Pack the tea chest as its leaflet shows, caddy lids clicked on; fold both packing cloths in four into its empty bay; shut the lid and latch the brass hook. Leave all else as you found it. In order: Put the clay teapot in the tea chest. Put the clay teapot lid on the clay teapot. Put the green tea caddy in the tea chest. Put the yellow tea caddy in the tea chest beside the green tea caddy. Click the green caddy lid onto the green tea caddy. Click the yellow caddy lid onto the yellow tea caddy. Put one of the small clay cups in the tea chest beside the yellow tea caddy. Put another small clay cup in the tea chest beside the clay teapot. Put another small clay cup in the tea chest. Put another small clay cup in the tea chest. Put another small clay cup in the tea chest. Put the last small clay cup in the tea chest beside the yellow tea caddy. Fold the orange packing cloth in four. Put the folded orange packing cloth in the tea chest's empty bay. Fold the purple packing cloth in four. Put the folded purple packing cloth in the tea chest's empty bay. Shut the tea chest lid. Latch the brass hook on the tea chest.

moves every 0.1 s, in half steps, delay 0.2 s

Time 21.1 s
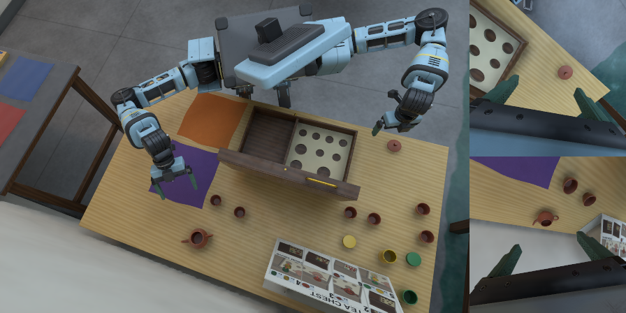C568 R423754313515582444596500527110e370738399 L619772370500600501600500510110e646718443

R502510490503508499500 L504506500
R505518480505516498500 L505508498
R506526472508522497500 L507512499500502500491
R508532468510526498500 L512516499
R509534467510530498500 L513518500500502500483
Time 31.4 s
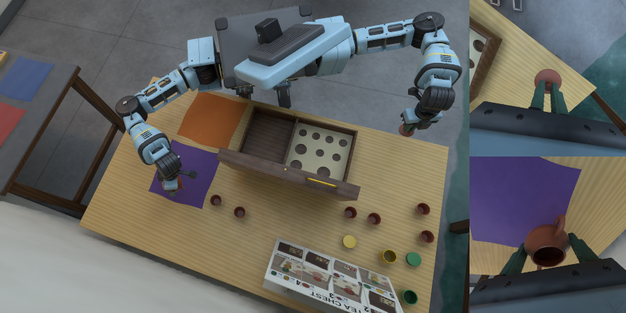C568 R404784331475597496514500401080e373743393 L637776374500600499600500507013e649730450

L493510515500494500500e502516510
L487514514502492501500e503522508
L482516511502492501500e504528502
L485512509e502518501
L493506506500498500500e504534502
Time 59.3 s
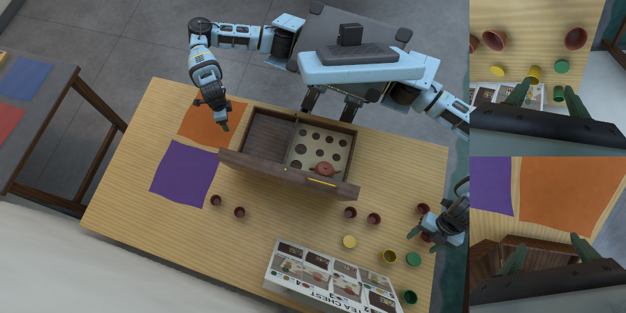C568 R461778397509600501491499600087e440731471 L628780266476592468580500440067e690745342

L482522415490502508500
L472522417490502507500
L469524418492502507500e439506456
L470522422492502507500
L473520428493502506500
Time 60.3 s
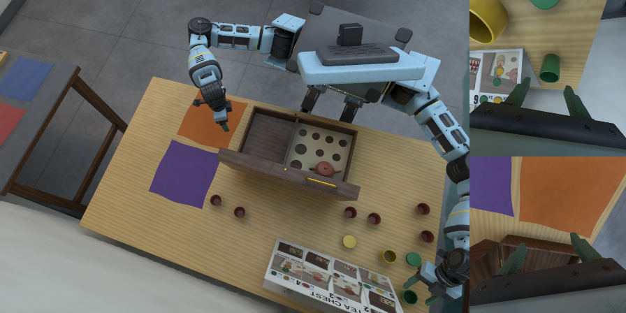C568 R461778396509600501491499600087e440731471 L620790228465583457577500437067e664749325

hold
L496508494
L493518490
L489528486499502502500
L488534483
L491538487
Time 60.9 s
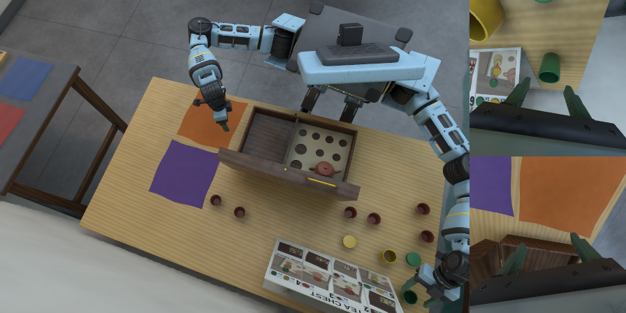C568 R461778397509600501491499600087e440731471 L619792226465583457577500436067e661750323

L493536492
L497526497
L499518497
hold
L500504500
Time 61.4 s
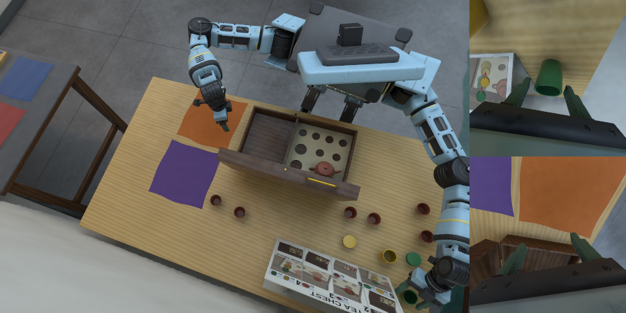C568 R461778396509600501491499600087e440731471 L617801224464583457577500436067e656754322

L500500500500500500496
L500500500
L500500500500500500496
hold
L500500500500500500496
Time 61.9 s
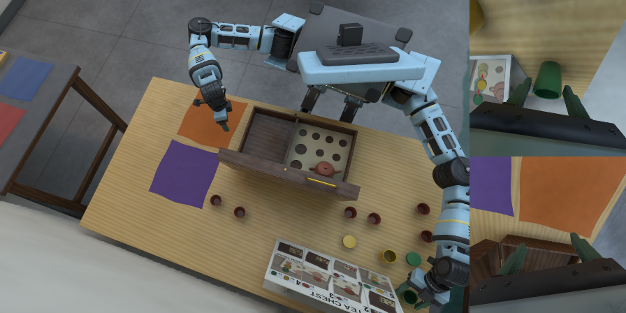C568 R461778396509600501491499600087e440731471 L617802223464583457577500436063e656755322

hold
L500500500500500500496
hold
L500500500500500500496
hold
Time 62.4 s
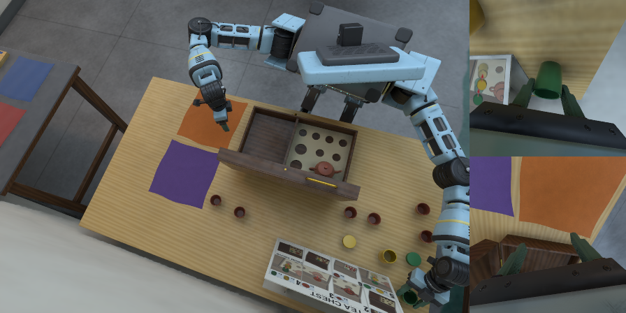C568 R461778396509600501491499600087e440731471 L617802223464583457577500436051e656755322

L500500500500500500496
hold
L500500500500500500496
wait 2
L502492501
L503482503
L505468504
L507456508
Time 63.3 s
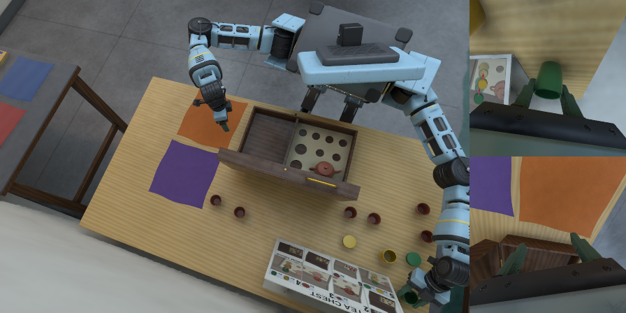C568 R461778396509600501491499600087e440731471 L617801223464583457577500436047e656755322

L508452517e531474510
L509456528500504500500
L509462548500508500500
L509472566500510500500
L510478579502512501500
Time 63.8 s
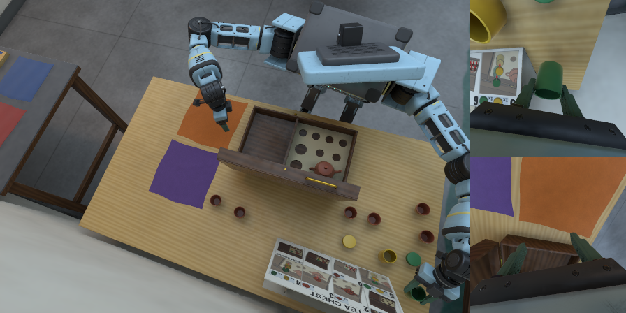C568 R461778396509600501491499600087e440731471 L619790227464583457576500435047e663750324

L507480585502516501500
L508478587500516500500
L508480587501514498500
L508482587503516499500
L508482587502516501500
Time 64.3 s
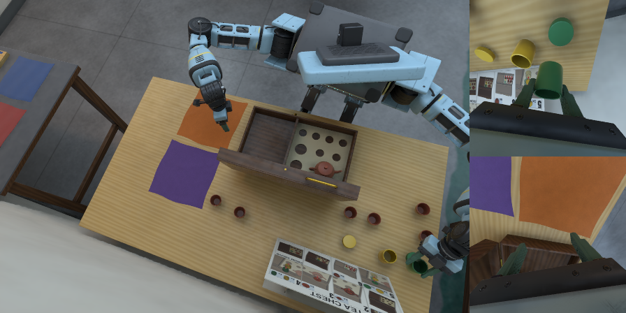C568 R461778396509600501491499600087e440731471 L621783251458583462567499426047e683748335

L508482587500514500500
L508482587500514500500
L507482587502516501500
L501482584503516499500
L487484582501516498500
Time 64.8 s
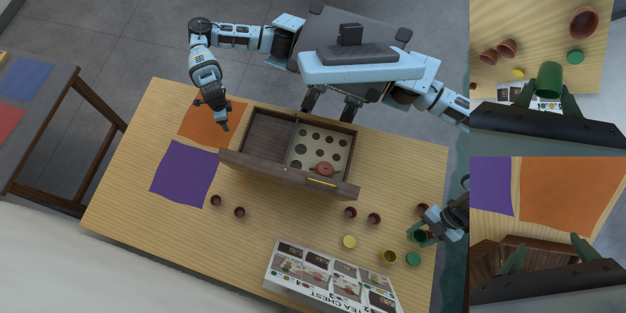C568 R461778397509600501491499600087e440731471 L624778275454583468557500418047e697746349

L473486578500518500500
L460490574502518501500
L450492572502518501500
L446492570500518500500
L446492570500520500500
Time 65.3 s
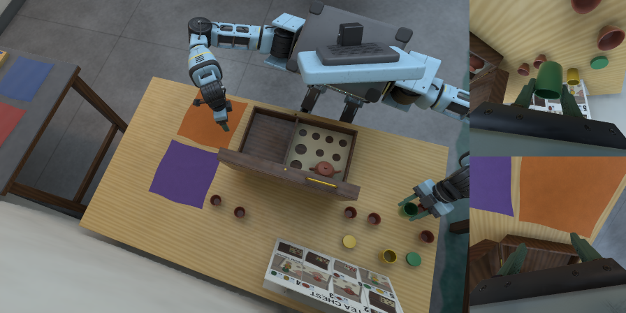C568 R461778397509600501491499600087e440731471 L617774297450583476543500410047e703743358

L446492570500520500500
L446492570500518500500
L443492571500518500500
L443492571502518501500
Re502500501 L441492566502516501500e473498463
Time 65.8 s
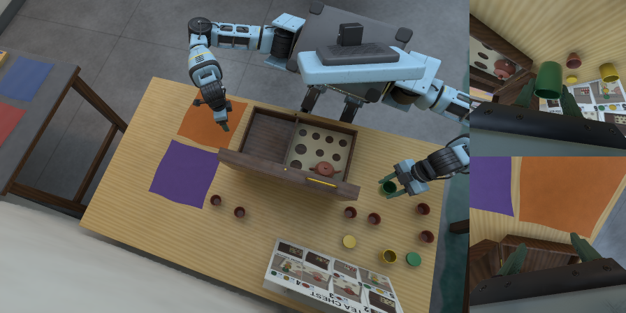C568 R461778396509600501491499600087e440731471 L602772316446583485527500404047e701744355

L440494558500512500500
L433498546499504502500
L425502538
L419502533500496500500
L418502531500492500500e413494431
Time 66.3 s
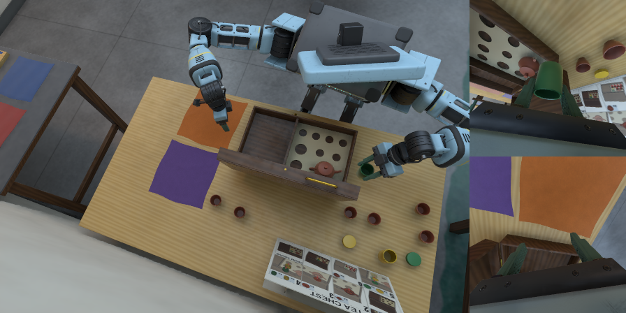C568 R461778397509600501491499600087e440731471 L585771332445583491517500401047e692744343

L418502531499492502500e411490440
L418502531499494502500e401490446
L419502529501494503500
L419502529501492503500
L420502531500492500500
